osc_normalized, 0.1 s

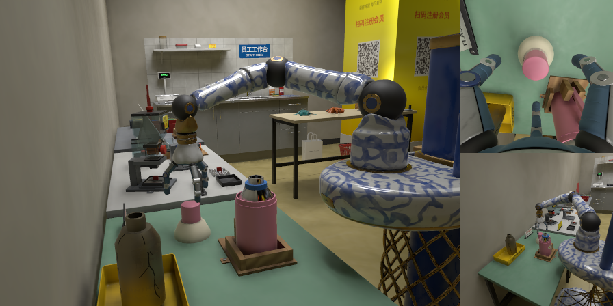R 545 -214 146, 0 -1 -100, -95 32 -1, 124, tips 0 -70 146, 61 35 146, -60 35 147. Base. Camera 630 756 475, -21 -95 -22, -97 22 -4

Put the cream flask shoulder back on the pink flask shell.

[0.006, 0.001, -0.051, 0.000, 0.000, 0.000, -0.75, 0.000, 0.000, 0.000, 0.000, 0.000, 0.000, 0.000, 0.000, 0.000, 0.000, 0.000, 0.000]
